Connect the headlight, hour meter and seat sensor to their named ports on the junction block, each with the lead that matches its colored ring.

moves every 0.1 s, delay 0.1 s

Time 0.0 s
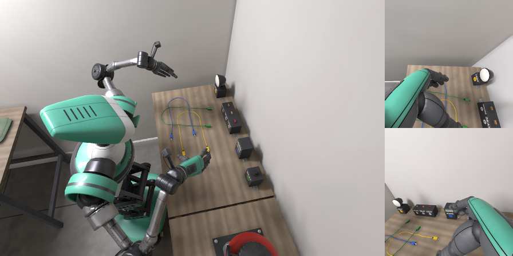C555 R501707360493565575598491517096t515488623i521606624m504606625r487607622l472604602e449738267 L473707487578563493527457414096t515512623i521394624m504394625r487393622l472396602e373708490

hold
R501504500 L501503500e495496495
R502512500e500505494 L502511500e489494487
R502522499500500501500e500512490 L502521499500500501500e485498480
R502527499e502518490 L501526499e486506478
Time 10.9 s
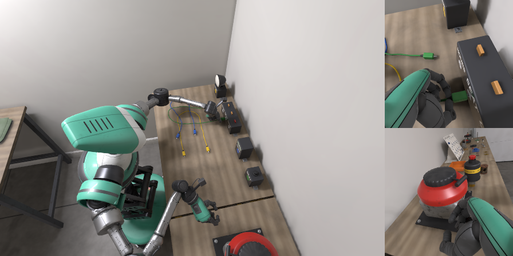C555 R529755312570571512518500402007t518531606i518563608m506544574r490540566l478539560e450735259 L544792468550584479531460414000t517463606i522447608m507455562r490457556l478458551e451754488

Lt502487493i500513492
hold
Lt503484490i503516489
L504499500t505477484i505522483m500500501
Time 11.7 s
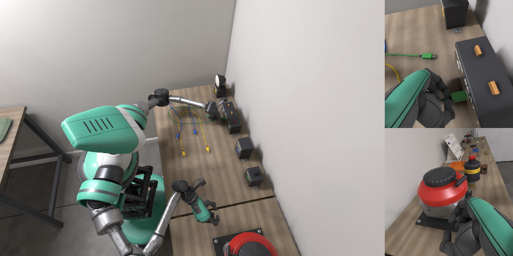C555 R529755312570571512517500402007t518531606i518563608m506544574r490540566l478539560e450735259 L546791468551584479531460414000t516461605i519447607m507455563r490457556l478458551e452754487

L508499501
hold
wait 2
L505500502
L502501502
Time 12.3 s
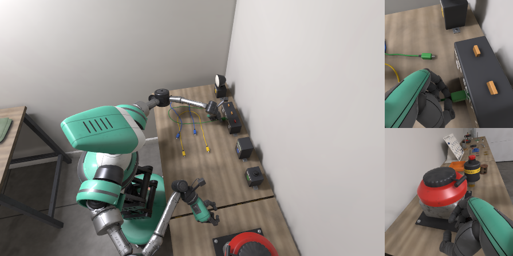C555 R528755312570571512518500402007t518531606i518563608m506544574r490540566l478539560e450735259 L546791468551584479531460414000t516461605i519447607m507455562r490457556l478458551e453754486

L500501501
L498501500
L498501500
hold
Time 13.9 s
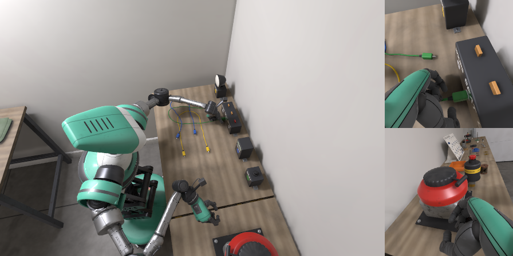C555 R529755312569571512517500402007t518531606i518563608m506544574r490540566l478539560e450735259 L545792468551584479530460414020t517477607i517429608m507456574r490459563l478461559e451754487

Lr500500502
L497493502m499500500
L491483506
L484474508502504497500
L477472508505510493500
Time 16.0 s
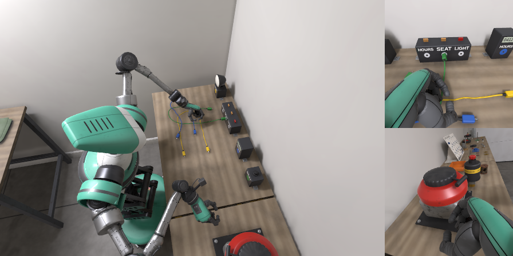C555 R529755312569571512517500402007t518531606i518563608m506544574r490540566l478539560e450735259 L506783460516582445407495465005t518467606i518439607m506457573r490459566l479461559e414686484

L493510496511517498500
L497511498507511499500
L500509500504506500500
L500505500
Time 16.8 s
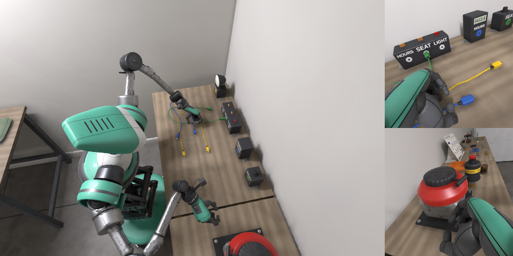C555 R529755312569571512517500402007t518531606i518563608m506544574r490540566l478539560e450735259 L502789458504590456400500491007t518469606i518437608m506457574r490459566l479461560e419685484

L501512490
L501518488
L500520490
L500519493
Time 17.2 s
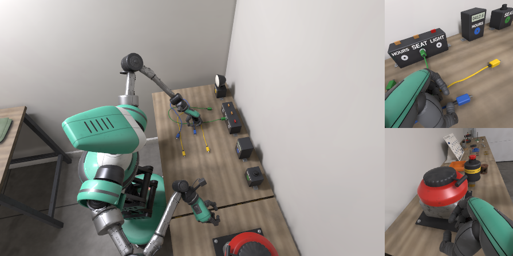C555 R529755312569571512517500402007t518531606i518563608m506544574r490540566l478539560e450735259 L502793455504590456400500491007t518469606i518437608m506457574r490459566l479461560e419690488

L500516497
L500510500
L500506500
L499503500
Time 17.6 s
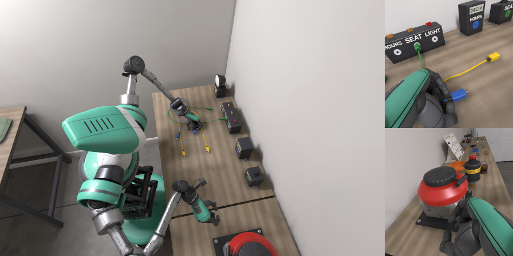C555 R529755312569571512517500402007t518531606i518563608m506544574r490540566l478539560e450735259 L503799454504590456400500491007t518469606i518437608m506457574r490459566l479461560e419698493

hold
Lt499501501
L500503500
hold
L499502500500499501500
L499501500500498501500
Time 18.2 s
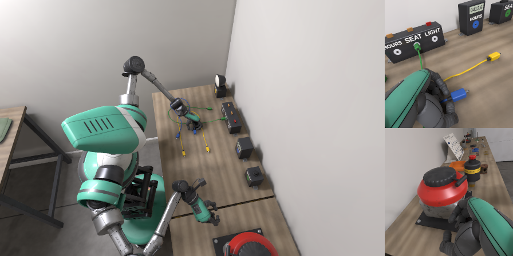C555 R529755311570571512517500402007t518531606i518563608m506544574r490540566l478539560e450735259 L503799454504590456400500491007t518469606i518437608m506457574r490459566l479461560e419698493

L498501500t499496501i500505500
hold
hold
Lt500497500i501505500
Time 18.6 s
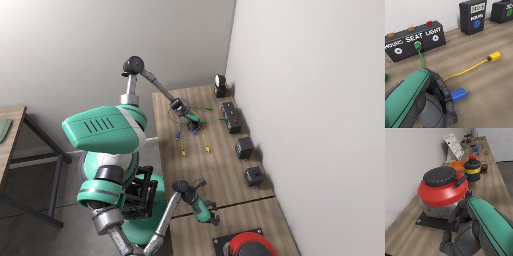C555 R529755312569571512517500402007t518531606i518563608m506544574r490540566l478539560e450735259 L502799454504590456401500490003t518466606i518440608m506457574r490459566l479461560e418698493

Li501505500
hold
Lt500502500i500501500
Lt500496498i501505497m500500499r500500499l500500499
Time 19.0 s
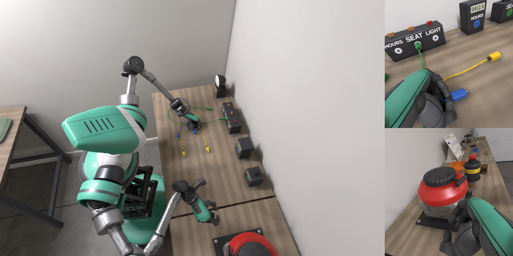C555 R529755312569571512517500402007t518531606i518563608m506544574r490540566l478539560e450735259 L502799454504590456401500490000t518464606i519445608m506457574r490459566l479461560e418698493

Lt501491495i502510494m500500497r500500497l500500497
Lt501487493i502513492l501500497
L500494500t501487494m500500497r500500497
L500482500t501491496i499508496m500500497r500500497l501499498
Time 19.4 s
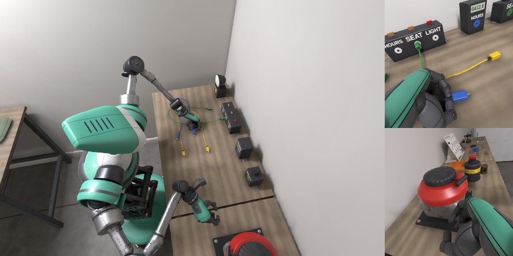C555 R529755312569571512517500402007t518531606i518563608m506544574r490540566l478539560e450735259 L502800454504590456401499490000t518463605i522447607m506456572r490459564l479461557e418699493

L501474501497496499500t500495498i499505498m500500497l501500498
L501474503490488498500m500500497r500500497l500500498
L503480509486481496500t500494498m500500497r500500497l500500498
L507487515485477495500i501506497m500500497l500500498
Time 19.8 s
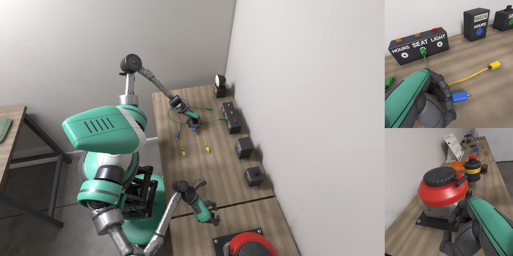C555 R529755311569571512517500402007t518531606i518563608m506544574r490540566l478539560e450735259 L503791454508587452401500483000t517464606i519447608m507456568r490460561l479460555e415693490

L511493517487476495500m500500497r500499497l500499498e462549517
L514496517489475496500e470551514
L515496517492474496500t501493497i501507496m500499498l500499498e477548510
L516496517495472496500r499499499
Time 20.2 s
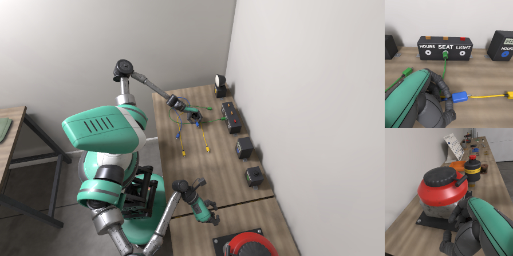C555 R529755312569571512518500402007t518531606i518563608m506544574r490540566l478539560e450735259 L507787460531577444412500452000t517463606i520447608m507456564r490459557l479460552e400710496

L517496519497471497500l500499499
L519497519498470498500m500499499r499499499
L520498519499470499500t501491496i501509495r500499499
L520500519501470500500t502490495i502510494
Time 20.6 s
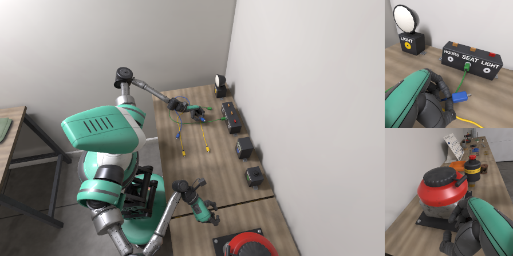C555 R529755312570571512517500402007t518531606i518563608m506544574r490540566l478539560e450735259 L515786468554572456437499422000t517463606i520447608m507455563r490458556l478459551e399724498

L520500519502470502500t502488494i502511493
L520502519502470505500t502487493i503513492r500499500
L520503517501471507500t502486492i503513491
L520504516501472511500
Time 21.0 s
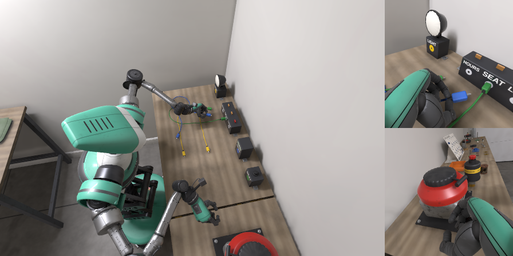C555 R529755312569571512517500402007t518531606i518563608m506544574r490540566l478539560e450735259 L524786476565574482473500404000t517463606i519447608m507455563r490457556l478458551e414730501

L519504514501474513500
L517505511500477514500
L514506507499482513500
L513506504499488509500
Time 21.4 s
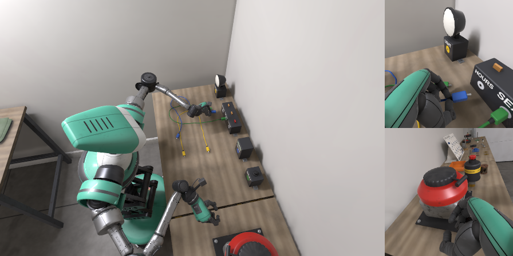C555 R529755312569571512517500402007t518531606i518563608m506544574r490540566l478539560e450735259 L531788483555583505509500400000t517463606i519447608m507455563r490457556l478458551e435734498

L510506502499494505500t502489494i502511493
L506504501500497502500t501493497i501507496r500500499
L501501500500499501500t501494497
hold
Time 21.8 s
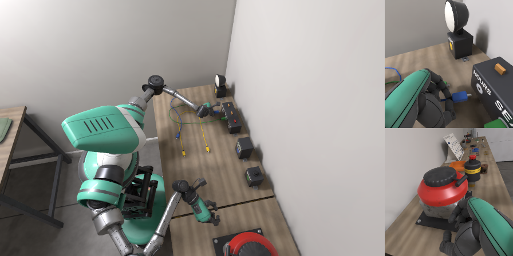C555 R529755312569571512517500402007t518531606i518563608m506544574r490540566l478539560e450735259 L535791485546588510520500402000t517463606i519447608m507455563r490457556l478458551e444736495

Li501507496
hold
L502500501500497500500
L504501501500492500500
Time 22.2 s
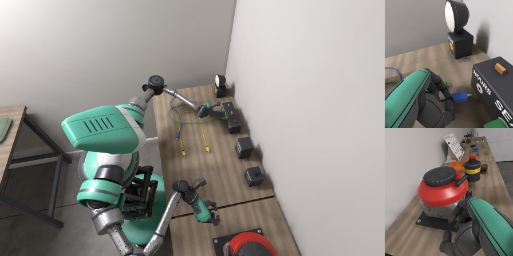C555 R529755312569571512517500402007t518531606i518563608m506544574r490540566l478539560e450735259 L534791484546588510520500402000t517463606i519447608m507455563r490457556l478458551e444736495

L507502501500490500500
L509502502500490500500
L509500502500493500500
L508499502
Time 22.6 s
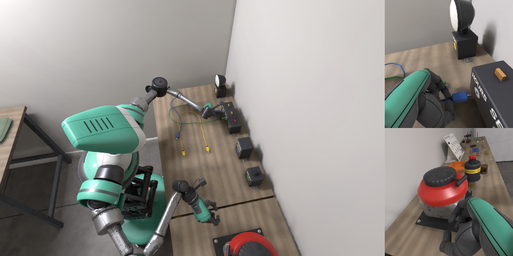C555 R529755312569571512517500402007t518531606i518563608m506544574r490540566l478539560e450735259 L537792485545588516533500406000t517463606i519447608m507455563r490457556l478458551e449737492

L507499501
L506500501
L505499501
L505499501
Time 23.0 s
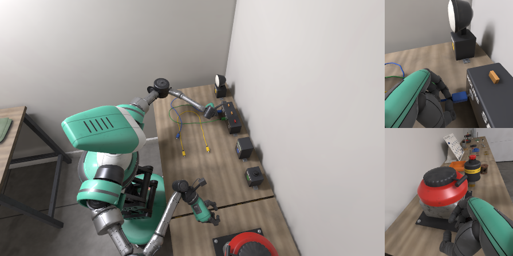C555 R529755312569571512517500402007t518531606i518563608m506544574r490540566l478539560e450735259 L540792486544588516534500406000t517463606i519447608m507455563r490457556l478458551e452738491

L506499500t502492497i502508496
L506500500t502491496i502509495
L505500500t502489495i502510494
L505499500t502488494i500512493
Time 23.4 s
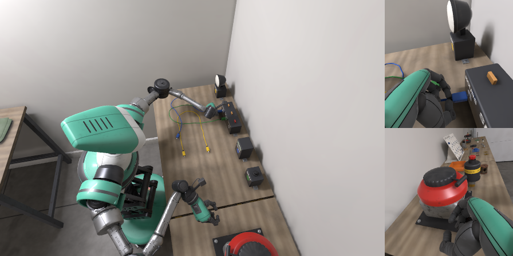C555 R529755312570571512518500402007t518531606i518563608m506544574r490540566l478539560e450735259 L541792486544588517535500406000t517463606i521447608m507455563r490457556l478458551e453738490

Lt502487493i500513492
Lt503486492i502514491
hold
Lt504482489i503517488r500500501
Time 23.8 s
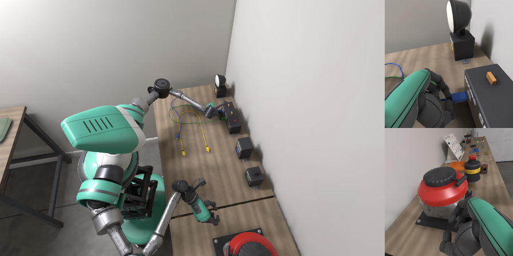C555 R529755312570571512517500402007t518531606i518563608m506544574r490540566l478539560e450735259 L541792486544588517535500406000t516462606i519447608m507455563r490457556l478458551e453738490

L506499500t505476483i505523482
L507499500i506523481
L509499500e506497497
L510499499t506477483r500500499
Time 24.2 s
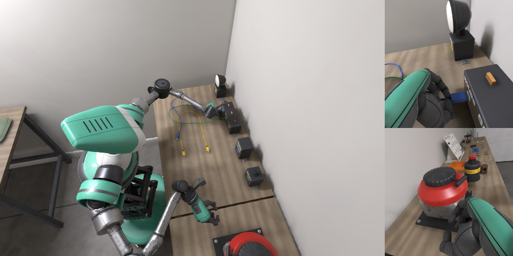C555 R528755312570571512518500402007t518531606i518563608m506544574r490540566l478539560e450735259 L541792487544588517535500406000t515461605i519447608m507455563r490457556l478458551e454738490

L511498499
L512498499
hold
hold
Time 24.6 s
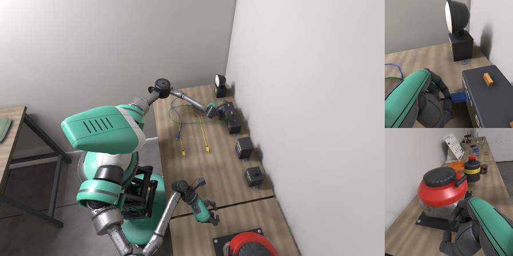C555 R528755312570571512518500402007t518531606i518563608m506544574r490540566l478539560e450735259 L542791487544588517535501406000t515460605i519446607m507455563r490457556l478458551e455737489

hold
L506500500
L503501500
L501501499
L499501499
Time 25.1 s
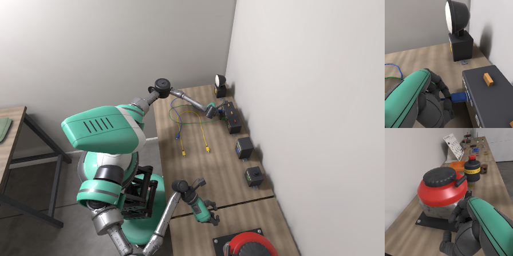C555 R529755311570571512517500402007t518531606i518563608m506544574r490540566l478539560e450735259 L542791487544588517535500406000t515461605i519447607m507455563r490457556l478458551e454737490

L499500499
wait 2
Lt506480486i505520484m500501501r500500501
Lt504492495i502507494m500502504r500501504l501502502
Lt502509500i499490499m500500506r500502508l500501504
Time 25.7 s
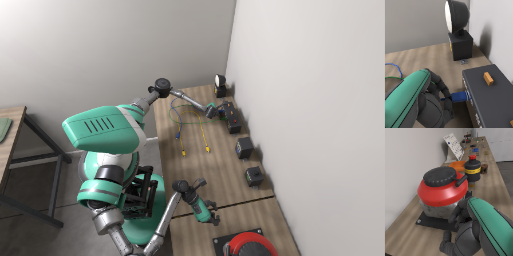C555 R529755312569571512517500402007t518531606i518563608m506544574r490540566l478539560e450735259 L542792487544588516534500406000t515461605i519447607m507455563r490457556l478458551e454737490

Lt501514502i498483500m500499508r500501506l500502505
Lt500517503i497482501m500500506r500501503l500501504
Lt500514503i497489501m500501505r500500502l500500502
Lt500504500i499497500m500501503l501500502
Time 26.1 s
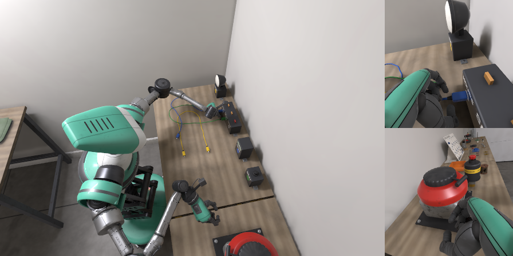C555 R529755312569571512517500402007t518531606i518563608m506544574r490540566l478539560e450735259 L542792486544588516534500406018t517475607i518430608m507456571r490459563l478461556e454737490

Li499501500r500500502
Lt500497499m500500502r500500502l500500502
Li500501500l500500502
L498494500m499500501r500501501
L494485499
L486474497
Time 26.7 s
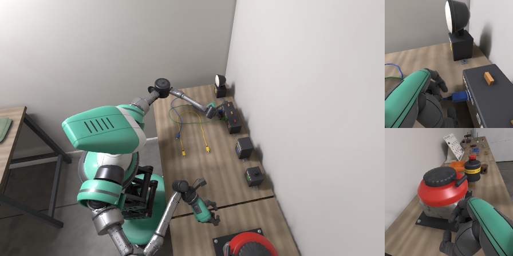C555 R529755312569571512517500402007t518531606i518563608m506544574r490540566l478539560e450735259 L542791486544588516534500406018t517476607i517430608m506457575r490459566l478461559e453737490

L475466495
L467465493
L465472493
L469481494
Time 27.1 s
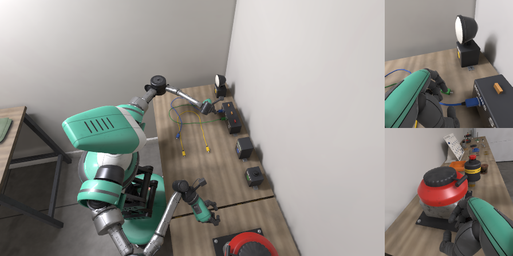C555 R529755312569571512517500402007t518531606i518563608m506544574r490540566l478539560e450735259 L533779485545588516534500406018t517476607i517430608m506457575r490460566l479461559e447734494

L477487496
L485492497
hold
L498499499
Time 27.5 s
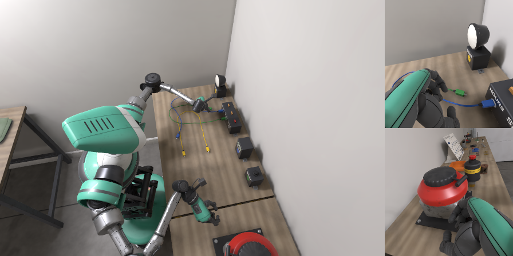C555 R529755312569571512517500402007t518531606i518563608m506544574r490540566l478539560e450735259 L523773483545588516534500406018t517476607i517430608m506457575r490460566l479461559e440733497

hold
hold
B500501504
B501503517
B502507536
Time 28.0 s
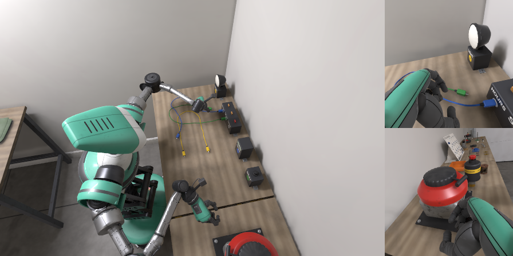C555 R529755312569571513518500402007t518531606i518563608m506544574r490540566l478539560e451735259 L523773483544588516534500406018t517476607i517430608m506457575r490460566l479461559e440733497

B503511553
B504513564
B504514568
B504513565
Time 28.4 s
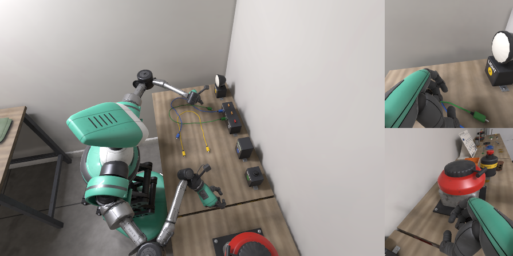C555 R537755334567571521530500405007t518531606i518563608m506544574r490540566l478539560e466735271 L509773502542588522546500411018t517476607i517430608m506457575r490460566l479461559e425733506

B503511555
B502507539
B501504520
hold
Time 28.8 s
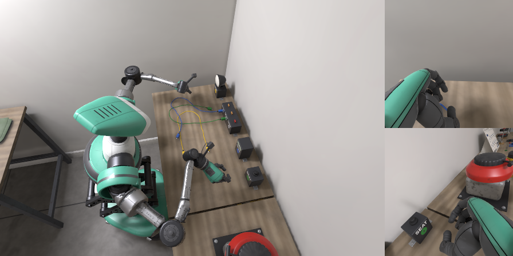C555 R543755362563571531545500410007t518531606i518563608m506544574r490540566l478539560e483735288 L489773524538588528559500420018t517476607i517430608m506457575r490460566l479461559e405733514

hold
hold
hold
hold
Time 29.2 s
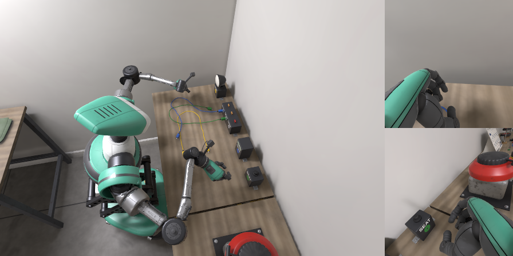C555 R544755363563571532545500411007t518531606i518563608m506544574r490540566l478539560e484735289 L488773524538588529560500420018t517476607i517430608m506457575r490460566l479461559e404733514

L506498492502505497500t500496500i500504500
L514496483504511493500i501505500
L524494471506519490500
L531493464507525487500t501498500i501505500
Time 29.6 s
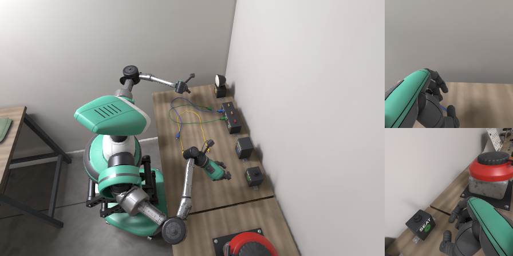C555 R543755363563571532545500411007t518531606i518563608m506544574r490540566l478539560e484735290 L491772522543586528555500416014t517473607i517432608m506457574r490460566l479461559e404733514

L536493457506529487500
L537494455503531488500t501498500
L538494452501532491500t500500499i500501500
L538495450501532494500t500495497i501506497m501500498r500500499l500500499
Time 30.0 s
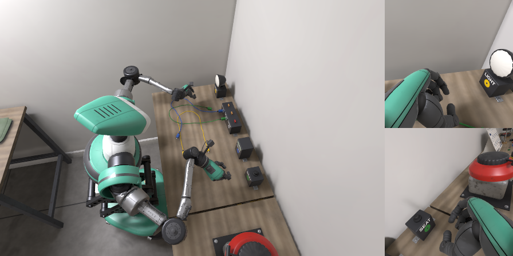C555 R543755363563571532545500411007t518531606i518563608m506544574r490540566l478539560e484735289 L505769505565575514521500402010t518471607i518437608m506457574r490460566l479461559e405733514

L537496447500533496500t499500500i500501500m501500500r499500500l501500500
L535498445500533498500t500496499i500505498m500500499r500500499
L531501443500533499500t500501501i499497501m500500501r500500501l500500501e517499498
L527504441500533500500
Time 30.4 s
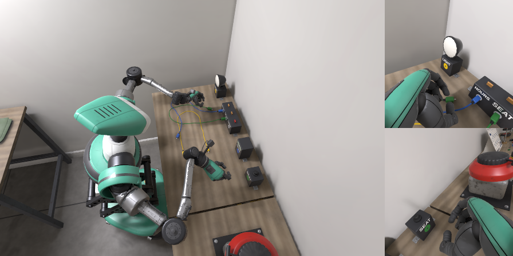C555 R543755363563571532545500411007t518531606i518563608m506544574r490540566l478539560e484735290 L520768484568571484477500403006t517469606i518439607m506457574r490460566l479461559e410735513

L521507440500534502500
L516511439502533503500i500499501
L509515439504533504500
L502519440506532506500
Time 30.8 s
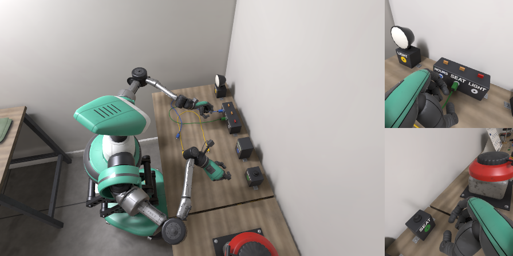C555 R543755363563571532545500411007t518531606i518563608m506544574r490540566l478539560e484735289 L528771459553573457437500423007t518469606i518437607m506457574r490460566l478461560e418735512

L493522444509531507500e525500492
L488523448512529507500e525498491
L486522457513525506500e523498491
L487519466512521505500
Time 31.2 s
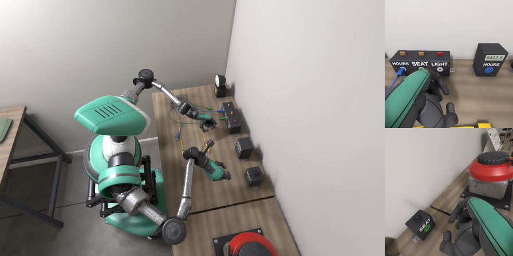C555 R543755363563571532545500411007t518531606i518563608m506544574r490540566l478539560e484735290 L525780436526582449410501456007t518469606i518437608m506457574r490460566l478461560e429736509

L491519481509514504500
L496516491506509502500
L499511498503504501500
hold
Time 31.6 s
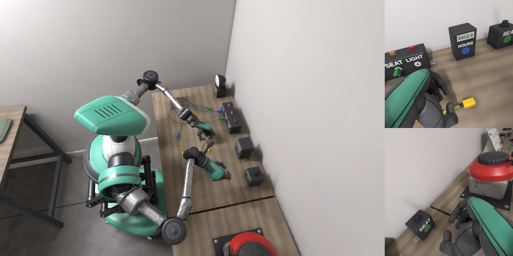C555 R543755363563571532545500411007t518531606i518563608m506544574r490540566l478539560e484735290 L521787427511589457403500476007t518469606i518437608m506457574r490460566l478461560e435736506

hold
hold
L500500500
L500501499
L500506495500501500500
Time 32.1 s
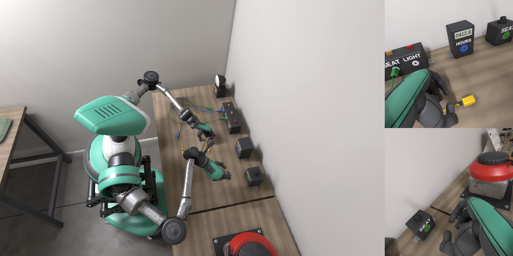C555 R543755363563571532545500411007t518531606i518563608m506544574r490540566l478539560e484735289 L521789427510590457403500478007t518469606i518437608m506457574r490460566l478461560e435736506

L501511490
L502517487500502500500
L502520488
L501519492500501500500
